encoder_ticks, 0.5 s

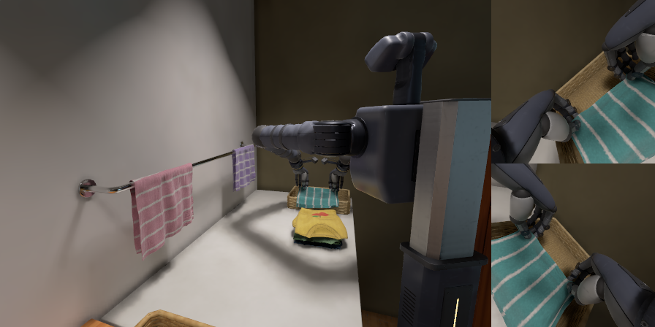R joints 91 22 -114 101 45 -69 106, 563 -47 107, 2 5 -100, 99 -17 2, 0, tips 17 46 122, 22 58 126, 4 54 124, -12 51 122, -27 53 109. L joints 90 29 -113 79 86 -31 18, 638 84 107, -3 -5 -100, -79 61 0, 0, tips 18 -43 123, 22 -58 126, 4 -56 126, -12 -51 122, -28 -53 109. Torso joints 707. Base. Camera -639 584 492, 98 -13 -18, -14 -99 -3
3081,2297,752,3198,2559,1262,3260,0,17,46,122,22,58,126,4,54,124,-12,51,122,-27,53,109,3068,2382,767,2946,3029,1698,2249,0,18,-43,123,22,-58,126,4,-56,126,-12,-51,122,-28,-53,109,707,0,0,2048

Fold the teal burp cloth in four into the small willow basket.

3054,2294,721,3107,2543,1343,3231,0,17,57,116,21,45,121,4,51,122,-12,51,122,-27,53,109,3008,2301,785,2795,3102,1714,2144,0,17,-57,117,20,-46,121,4,-51,123,-12,-51,122,-27,-53,109,708,0,0,2048
